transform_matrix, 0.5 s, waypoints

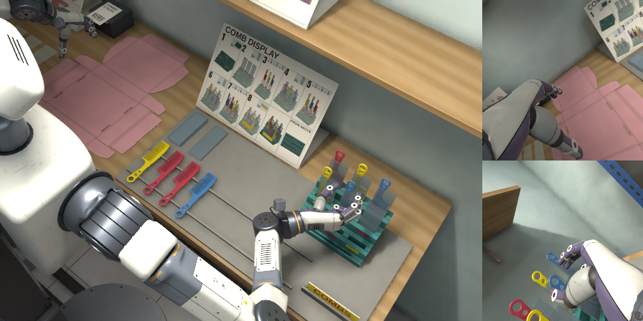R 573 -458 217, 100 1 5, 0 -99 13, 45, tips 15 17 125, 24 77 126, 7 76 125, -10 40 63, -21 40 56. L 468 391 294, 0 0 -100, -100 0 0, 96, tips 15 12 123, 21 -106 124, 4 -106 125, -13 -107 122, -28 -104 102. Camera -146 -618 1272, 48 33 -81, 61 -79 4
right matrix: -0.049 0.000 0.999 0.573 0.128 -0.992 0.006 -0.458 0.991 0.128 0.049 0.217; gripper: 0.045; thumb: 0.015 0.017 0.125; index: 0.024 0.077 0.126; middle: 0.007 0.076 0.125; ring: -0.010 0.040 0.063; little: -0.021 0.040 0.056
left matrix: 0.000 -1.000 0.000 0.468 -1.000 0.000 -0.001 0.391 0.001 0.000 -1.000 0.294; gripper: 0.096; thumb: 0.015 0.012 0.123; index: 0.021 -0.106 0.124; middle: 0.004 -0.106 0.125; ring: -0.013 -0.107 0.122; little: -0.028 -0.104 0.102

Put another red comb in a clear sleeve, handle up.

right matrix: -0.164 0.351 0.922 0.518 0.521 -0.763 0.383 -0.410 0.837 0.543 -0.058 0.218; gripper: 0.044; index: 0.024 0.076 0.126; middle: 0.007 0.077 0.125; ring: -0.010 0.040 0.065; little: -0.022 0.040 0.059
left matrix: 0.001 -1.000 0.000 0.468 -1.000 -0.001 0.000 0.391 0.000 0.000 -1.000 0.294
